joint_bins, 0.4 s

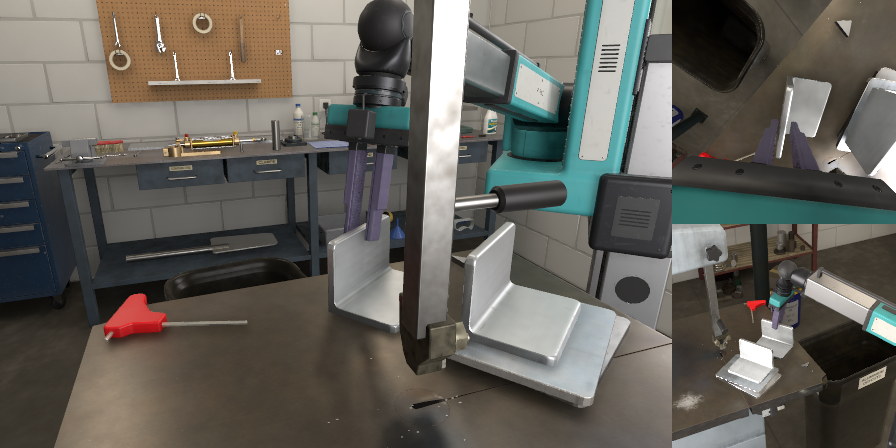R joints -77 101 230 1 -89 -5, 221 772 1096, 3 20 -98, -99 14 0, 23. Torso joints 692. Camera -24 1331 1311, 43 -84 -32, -89 -45 -1

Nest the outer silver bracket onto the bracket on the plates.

128 128 128 128 128 128 0 128
